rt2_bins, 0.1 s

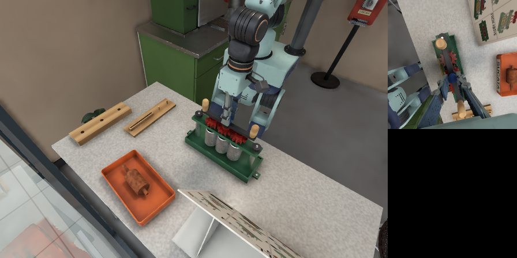R 402 99 205, 1 0 -100, 100 -5 1, 23. Base. Camera 857 280 671, -55 -38 -75, -60 80 2

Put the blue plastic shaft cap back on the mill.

0 128 128 128 128 128 128 255 128 128 128
